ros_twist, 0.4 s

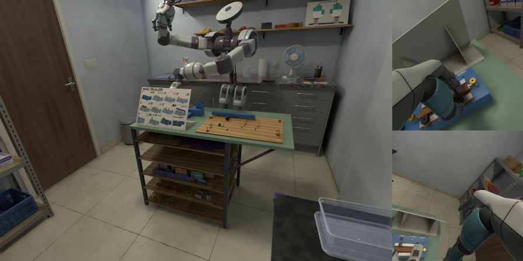R 650 -221 1495, 0 0 -100, 100 0 0, 119, tips 21 -14 152, 30 130 154, 6 130 155. L 646 -192 917, 0 -2 -100, -94 -34 1, 25, tips 21 -35 153, 33 -81 155, 9 -81 155. Base. Camera 1834 1044 1395, -70 -58 -41, -63 78 -4

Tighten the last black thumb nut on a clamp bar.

right_twist: {linear: {x: 0.000, y: 0.000, z: 0.000}, angular: {x: 0.00, y: 0.00, z: 0.00}}
right_gripper: {position: 0.119}
right_thumb: {thumb_x: 0.000, thumb_y: 0.000, thumb_z: 0.000}
right_index: {index_x: 0.000, index_y: 0.000, index_z: 0.000}
right_middle: {middle_x: 0.000, middle_y: 0.000, middle_z: 0.000}
left_twist: {linear: {x: 0.000, y: -0.002, z: -0.003}, angular: {x: -0.01, y: -0.01, z: 0.67}}
left_gripper: {position: 0.025}
left_thumb: {thumb_x: 0.000, thumb_y: 0.000, thumb_z: 0.000}
left_index: {index_x: 0.000, index_y: 0.000, index_z: 0.000}
left_middle: {middle_x: 0.000, middle_y: 0.000, middle_z: 0.000}
cmd_vel: {linear: {x: 0.000, y: 0.000}, angular: {z: 0.000}}
